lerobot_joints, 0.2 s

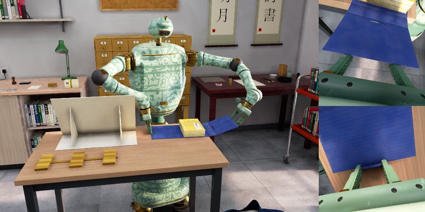R joints 92 42 -129 129 -143 60 8, 309 -153 15, 4 18 -98, 97 -26 -1, 49. L joints 88 60 -117 73 -66 77 -134, 447 362 45, -15 -55 -82, -97 26 1, 91. Torso joints 351. Base. Camera 1808 -616 672, -90 32 -30, 34 94 -1
{"right_j1.pos": 92.0, "right_j2.pos": 42.4, "right_j3.pos": -129.4, "right_j4.pos": 129.1, "right_j5.pos": -142.7, "right_j6.pos": 59.7, "right_j7.pos": 8.1, "right_grip.pos": 45, "left_j1.pos": 88.1, "left_j2.pos": 59.8, "left_j3.pos": -116.6, "left_j4.pos": 72.9, "left_j5.pos": -66.5, "left_j6.pos": 76.7, "left_j7.pos": -133.8, "left_grip.pos": 83, "t1.pos": 351.0, "forward.pos": 0.0, "left.pos": 0.0, "turn_left.pos": 0.0}

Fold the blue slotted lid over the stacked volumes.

{"right_j1.pos": 91.7, "right_j2.pos": 42.3, "right_j3.pos": -129.4, "right_j4.pos": 128.7, "right_j5.pos": -142.5, "right_j6.pos": 59.4, "right_j7.pos": 8.1, "right_grip.pos": 43, "left_j1.pos": 95.6, "left_j2.pos": 63.0, "left_j3.pos": -118.8, "left_j4.pos": 82.7, "left_j5.pos": -69.9, "left_j6.pos": 76.0, "left_j7.pos": -125.4, "left_grip.pos": 83, "t1.pos": 352.2, "forward.pos": 0.0, "left.pos": -0.1, "turn_left.pos": 0.0}
